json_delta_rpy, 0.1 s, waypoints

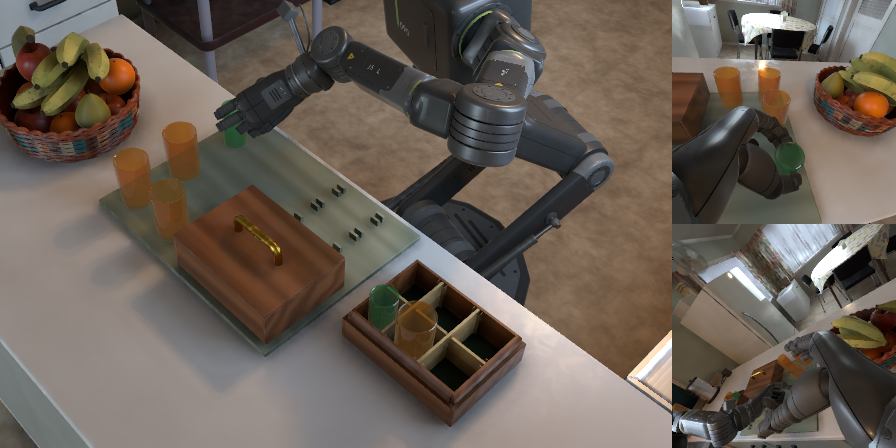R 455 -133 302, -14 97 -19, 99 14 -2, 96, tips 15 -12 123, 21 106 124, 4 106 125, -13 107 122, -28 104 102. L 504 70 81, 27 -63 -73, -92 -39 0, 38, tips 15 -17 125, 24 -69 126, 7 -71 126, -10 -40 66, -22 -39 60. Base. Camera 868 1167 1039, -31 -60 -73, -90 44 2

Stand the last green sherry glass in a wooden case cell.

{"right": {"position": {"x": 0.1, "y": -0.1, "z": -0.5}}, "left": {"position": {"x": 0.0, "y": -0.1, "z": -0.1}, "rotation": {"roll": 0.4, "pitch": 0.3, "yaw": 0.0}, "grip": 0.21, "thumb": {"thumb_x": 1.0, "thumb_y": -16.0, "thumb_z": -3.0}, "index": {"index_x": 0.0, "index_y": 5.0, "index_z": -2.0}, "middle": {"middle_x": -1.0, "middle_y": 9.0, "middle_z": -3.0}, "ring": {"ring_x": 0.0, "ring_y": 0.0, "ring_z": -3.0}, "little": {"little_x": 1.0, "little_y": 0.0, "little_z": -3.0}}}
